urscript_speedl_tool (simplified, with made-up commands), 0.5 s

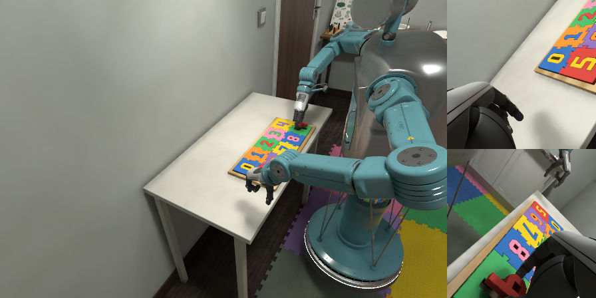R 311 715 1111, -2 100 -2, -54 -3 -84, 18, tips 15 23 125, 15 68 125, 6 43 72. L 68 659 613, -1 100 0, 68 0 -73, 42, tips 15 -8 124, 15 -86 126, 6 -44 74. Base. Camera 766, -4 61 79, 100 7 0

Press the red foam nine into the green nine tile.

right: speedl(in_tool([-0.002, 0.003, 0.016, 0.04, 0.03, 0.00]), a=5)
right: rq_move(216)
right: set_thumb([0.000, 0.000, 0.000])
right: set_index([0.000, 0.000, 0.000])
right: set_middle([0.000, 0.000, 0.000])
left: speedl(in_tool([0.000, 0.000, 0.000, 0.00, 0.00, 0.00]), a=5)
left: rq_move(144)
left: set_thumb([0.000, 0.000, 0.000])
left: set_index([0.000, 0.000, 0.000])
left: set_middle([0.000, 0.000, 0.000])
set_base([0.000, 0.000, 0.000])
